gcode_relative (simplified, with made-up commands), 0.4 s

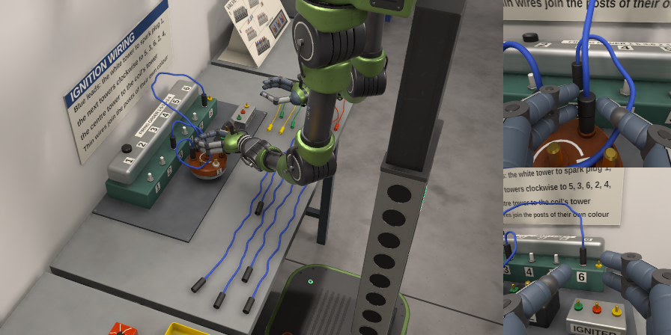R 410 -307 157, 98 21 6, 21 -98 8, 28, tips 0 -23 146, 12 21 146, -12 22 147. L 528 -35 112, 98 10 -18, 9 -99 -8, 16, tips 0 17 145, 12 -16 146, -12 -16 147. Base. Camera -192 1327 1420, 27 -68 -68, -93 -37 0

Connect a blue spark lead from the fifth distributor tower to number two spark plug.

T1 G91 G1 X5.0 Y20.6 Z-8.1 A-9.7 B9.2 C6.8 S28.4
T2 G91 G1 X-3.1 Y-0.1 Z5.6 A0.0 B0.0 C0.0 S27.6
T2 M100 (thumb) 0.0 4.3 0.9
T2 M100 (index) 0.0 -3.8 0.0
T2 M100 (middle) 0.0 -3.9 0.0
